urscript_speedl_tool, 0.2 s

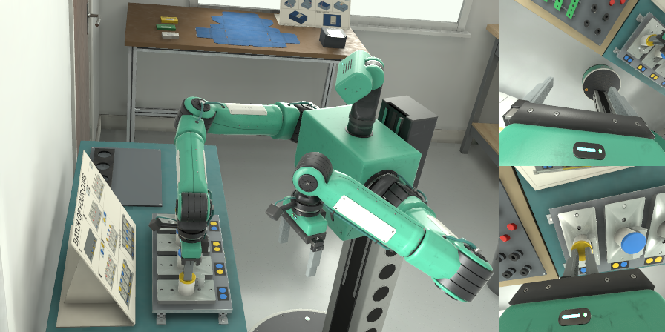R -30 1129 1319, 0 100 1, -13 -1 99, 14. L 208 893 1138, 0 100 0, -45 0 89, 110. Camera 1228, 6 51 86, 99 -12 0

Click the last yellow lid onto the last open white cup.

speedl(in_tool([-0.001, 0.003, -0.122, 0.00, 0.00, 0.00]), a=5) # right
rq_move(223) # right
speedl(in_tool([0.005, -0.001, 0.002, 0.00, 0.00, 0.00]), a=5) # left
rq_move(0) # left
